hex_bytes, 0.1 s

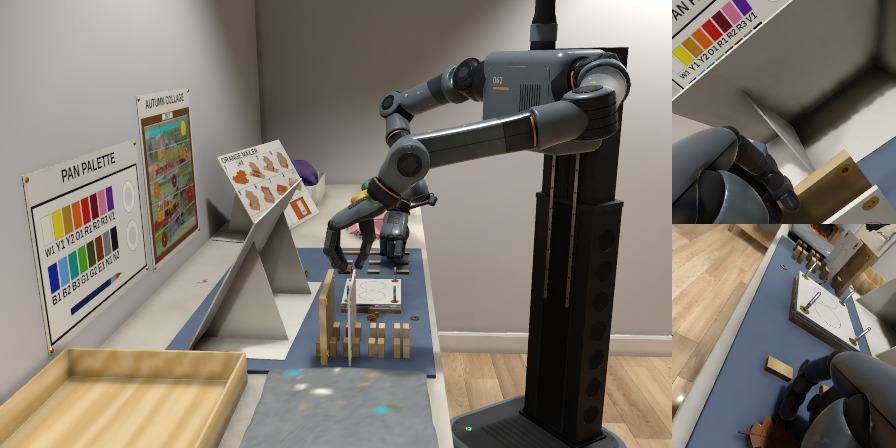R 154 542 1636, 0 100 0, -35 0 -94, 18, tips 17 22 107, 26 69 109, 6 44 73, -13 40 65. L 20 377 1148, 0 100 0, 100 0 -9, 12, tips 17 -33 123, 25 -61 125, 6 -61 125, -14 -61 121. Base. Camera 557, -1 26 97, 100 2 0

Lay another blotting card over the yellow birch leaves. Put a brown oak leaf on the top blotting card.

800800800800800800D38800800800800800800800800800800800800800800800800800800DF5800800800800800800800800800800800800800800800
